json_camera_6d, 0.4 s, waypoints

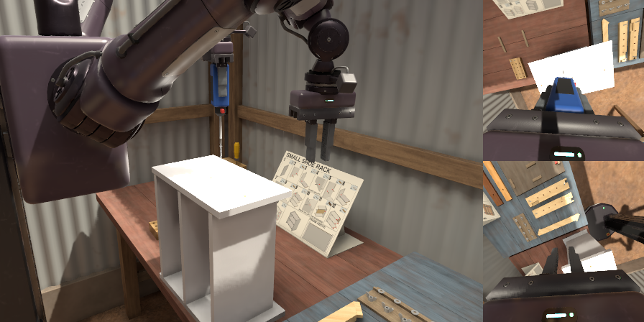R 146 -13 686, -1 95 32, -96 8 -27, 20. L -56 -183 935, 2 95 32, 28 30 -91, 42. Base. Camera 711, 1 -95 -31
{"right": {"position": [0.146, -0.013, 0.686], "rotation": [0.281, 0.307, -0.909, -0.960, 0.081, -0.269], "gripper": 0.020}, "left": {"position": [-0.056, -0.183, 0.935], "rotation": [0.959, -0.106, 0.264, 0.284, 0.298, -0.911], "gripper": 0.042}, "base": [0.000, 0.000, 0.000]}

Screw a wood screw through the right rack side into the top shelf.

{"right": {"position": [0.146, -0.013, 0.687], "rotation": [0.281, 0.306, -0.910, -0.960, 0.081, -0.269], "gripper": 0.020}, "left": {"position": [-0.056, -0.184, 0.935], "rotation": [0.958, -0.107, 0.264, 0.285, 0.297, -0.912], "gripper": 0.032}, "base": [-0.005, -0.051, 0.030]}
